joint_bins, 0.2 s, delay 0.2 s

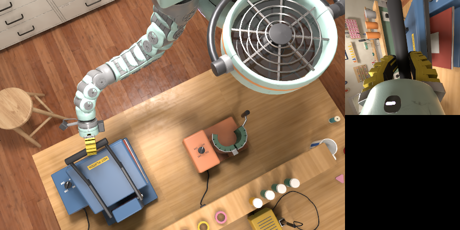R joints -15 10 9 20 -120 25 21, 696 205 325, 36 73 -58, 2 -63 -78, 25. Torso joints 913. Camera 464 416 1337, -10 -18 -98, -89 45 0

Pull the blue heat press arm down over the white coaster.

133 130 126 118 138 124 89 0 128
